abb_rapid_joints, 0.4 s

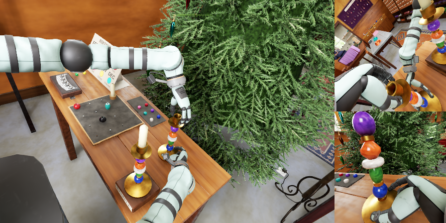R joints 37 7 -22 47 84 -32 10, 579 -10 15, 2 80 -60, 100 -1 2, 38, tips 21 4 104, 18 74 106, 5 37 60. L joints 78 17 -52 37 124 -87 -37, 578 0 211, 0 0 -100, 0 100 0, 33, tips 13 -17 105, 20 -63 105, 5 -63 105. Torso joints 361. Base. Camera 172 -323 662, 56 52 -64, 76 -63 15
T_ROB_R: MoveAbsJ [36.7,7.2,-22.0,47.2,83.7,-32.1,9.6], vmax, fine, tool0;
T_ROB_R: g_MoveTo 38.4;
T_ROB_R: Set_thumb [20.9,4.3,104.2];
T_ROB_R: Set_index [18.3,74.0,105.6];
T_ROB_R: Set_middle [5.3,36.7,60.5];
T_ROB_L: MoveAbsJ [78.4,16.7,-51.8,37.5,123.6,-87.4,-37.1], vmax, fine, tool0;
T_ROB_L: g_MoveTo 32.8;
T_ROB_L: Set_thumb [13.0,-17.2,104.6];
T_ROB_L: Set_index [20.4,-62.5,105.3];
T_ROB_L: Set_middle [4.8,-62.8,105.3];
Set_torso [360.6];
Set_base [0.0,0.0,0.0];

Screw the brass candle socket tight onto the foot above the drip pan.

T_ROB_R: MoveAbsJ [37.5,6.5,-21.9,44.4,84.3,-32.2,8.3], vmax, fine, tool0;
T_ROB_R: g_MoveTo 35.2;
T_ROB_R: Set_thumb [13.0,7.2,104.4];
T_ROB_R: Set_index [13.2,71.2,105.6];
T_ROB_R: Set_middle [5.3,36.7,60.6];
T_ROB_L: MoveAbsJ [75.4,27.7,-61.4,63.5,102.0,-66.1,3.7], vmax, fine, tool0;
T_ROB_L: g_MoveTo 33.8;
T_ROB_L: Set_thumb [13.0,-16.3,103.8];
T_ROB_L: Set_index [20.3,-62.9,105.2];
T_ROB_L: Set_middle [4.7,-63.0,105.3];
Set_base [0.1,-0.1,0.0];
